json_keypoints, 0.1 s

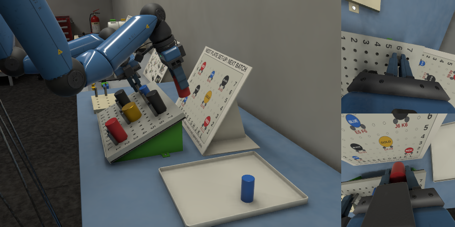R 573 -168 204, 34 -13 -93, -34 -94 0, 39. L 565 102 134, 46 4 -89, 85 -31 42, 11. Base. Camera -27 -945 474, 54 76 -36, 81 -59 -4
{"right": {"points": [531.8, -152.4, 315.3, 583.0, -139.7, 203.5, 562.7, -195.6, 203.6]}, "left": {"points": [509.8, 97.5, 240.5, 577.7, 97.6, 140.3, 551.4, 107.2, 127.3]}, "base": [0.0, 0.0, 0.000]}

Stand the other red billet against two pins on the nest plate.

{"right": {"points": [531.9, -152.4, 315.9, 581.5, -144.3, 204.2, 564.6, -190.9, 204.2]}, "left": {"points": [510.3, 97.6, 239.3, 584.7, 95.1, 142.3, 544.8, 109.8, 122.6]}, "base": [0.0, -0.1, 0.000]}
